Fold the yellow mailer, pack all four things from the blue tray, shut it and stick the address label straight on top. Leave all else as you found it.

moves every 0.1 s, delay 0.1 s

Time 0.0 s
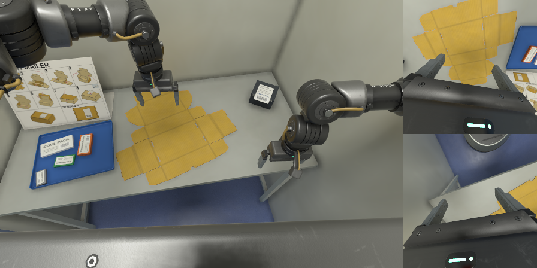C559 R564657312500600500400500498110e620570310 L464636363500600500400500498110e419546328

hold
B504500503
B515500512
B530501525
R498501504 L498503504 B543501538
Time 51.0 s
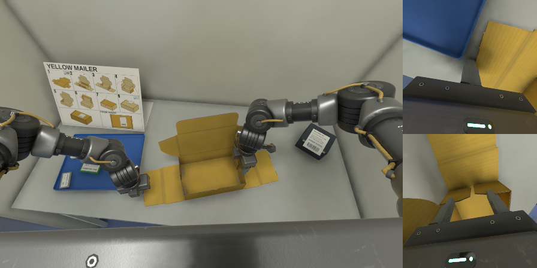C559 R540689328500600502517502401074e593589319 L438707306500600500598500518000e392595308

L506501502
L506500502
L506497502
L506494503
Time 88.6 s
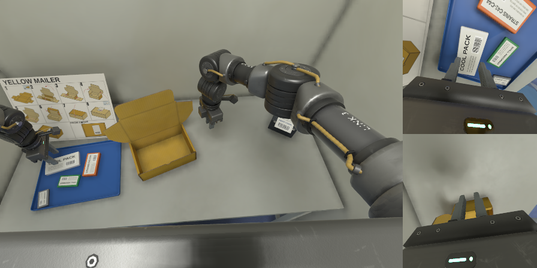C559 R510673364500600500539500408020e549582325 L348691338500600500532500405039e366578295

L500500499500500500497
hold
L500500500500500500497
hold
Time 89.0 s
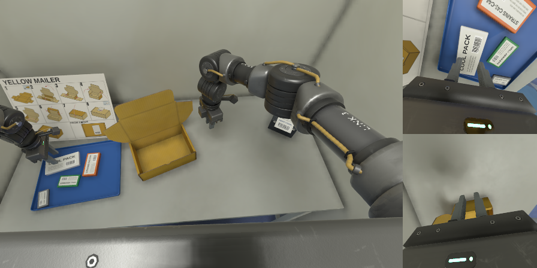C559 R510673364500600500539500408020e549582325 L348691337500600500532500405033e366578294

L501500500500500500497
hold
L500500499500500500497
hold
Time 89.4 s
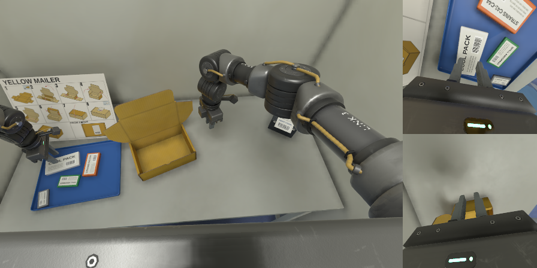C559 R510673364500600500539500408020e549582325 L348691337500600500532500405027e366578295

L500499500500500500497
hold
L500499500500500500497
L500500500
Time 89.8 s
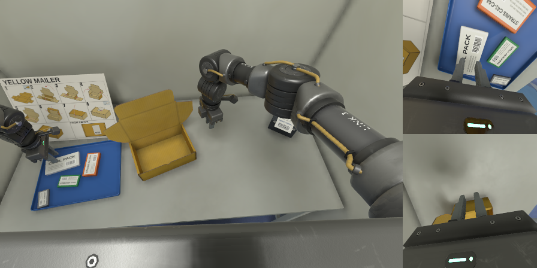C559 R510673364500600500539500408020e549582325 L348691337500600500532500405021e366578295

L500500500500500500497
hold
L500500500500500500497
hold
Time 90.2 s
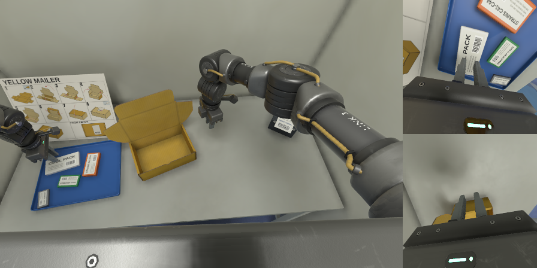C559 R510673364500600500539500408020e549582325 L348691338500600500532500405015e366578295

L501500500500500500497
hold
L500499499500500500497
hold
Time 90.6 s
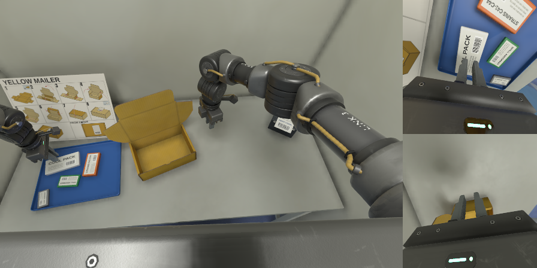C559 R510673364500600500539500408020e549582325 L348691338500600500532500405008e366578295

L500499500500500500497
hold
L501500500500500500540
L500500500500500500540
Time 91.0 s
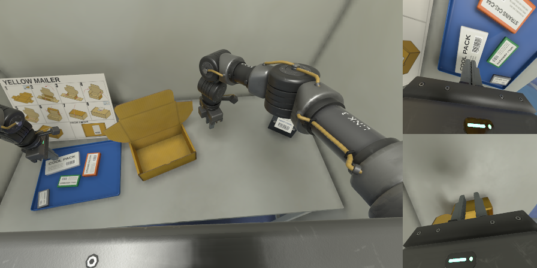C559 R510673364500600500539500408020e549582325 L348691338500600500532500405000e366578295

L500500500500500500540
L500500500500500500540
L500500499500500500540
L500500499500500500539
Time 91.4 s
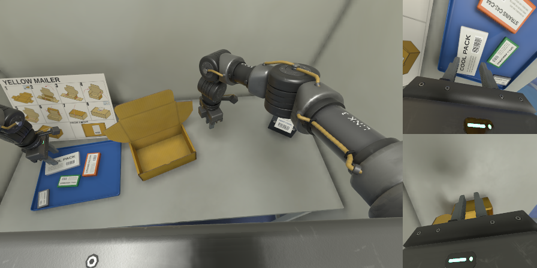C559 R510673364500600500539500408020e549582325 L348691338500600500532500405054e366578295

hold
hold
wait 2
L500505500
L499520501500499500500
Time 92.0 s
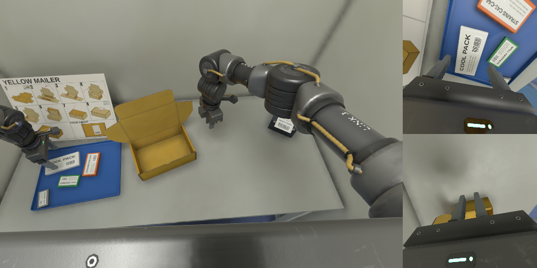C559 R510673364500600500539500408020e549582325 L348691337500600500532500405086e366578295

L498533501
L499534501
L500526501
L500515500
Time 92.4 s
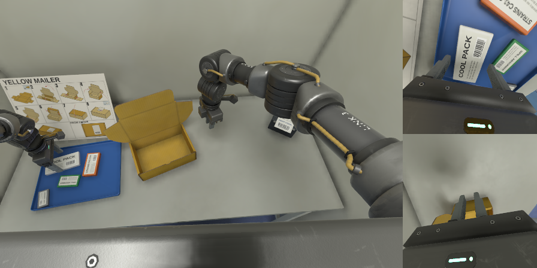C559 R510673364500600500539500408020e549582325 L347702338501600500533500405086e375590297

L500507499
hold
hold
L500499501500500500497
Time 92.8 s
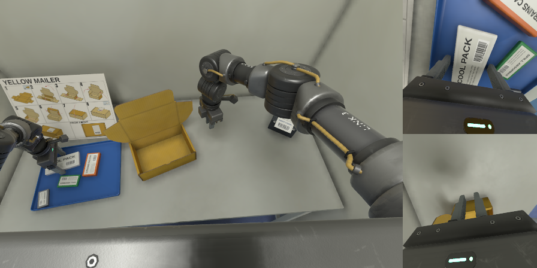C559 R510673364500600500539500408020e549582325 L347706338500600500533500405086e379596297

hold
hold
L501500499500500501497
hold
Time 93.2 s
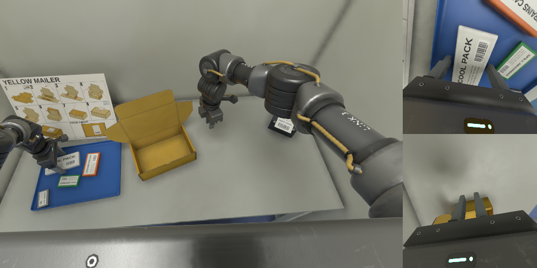C559 R510673364500600500539500408020e549582325 L347706338500600500533500405083e379596297

L500500500500500500497
hold
L500500500500500500497
hold
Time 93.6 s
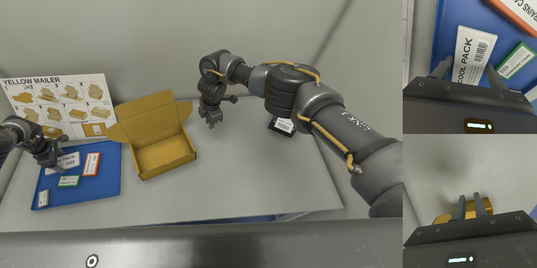C559 R510673364500600500539500408020e549582325 L347706338500600500533500405076e379596297

L500499500500500500497
hold
L500500499500500500497
L500500499
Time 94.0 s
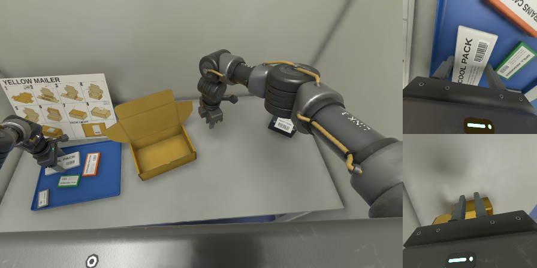C559 R510673364500600500539500408020e549582325 L347706338500600500533500405070e379596297

L500500500500500500497
L500500500
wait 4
R500497500
R500496500 L499501500
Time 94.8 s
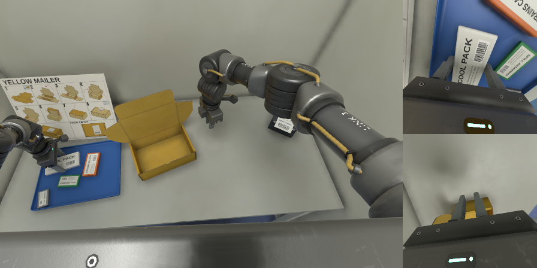C559 R510673364500600500539500408020e549582325 L347706338500600500533500405069e379596297

R500497500
hold
hold
L500497499
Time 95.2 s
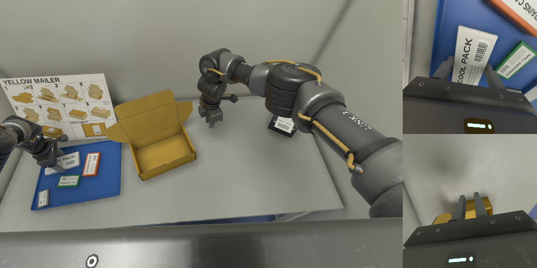C559 R509672364500600500539500408020e549581325 L347706338500600500533500405069e379597297

L500491499
L500480500
L501471501
L501466500
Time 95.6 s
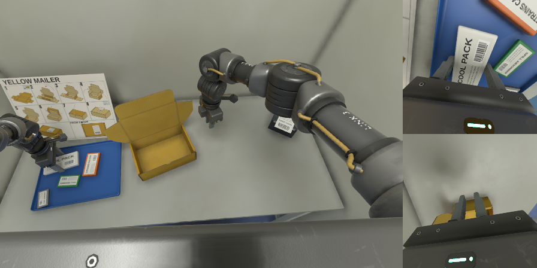C559 R510672364500600500539500408020e550581325 L347703337500600500533500405069e375591296

L501468499
L501480499
L500492500
L500499500
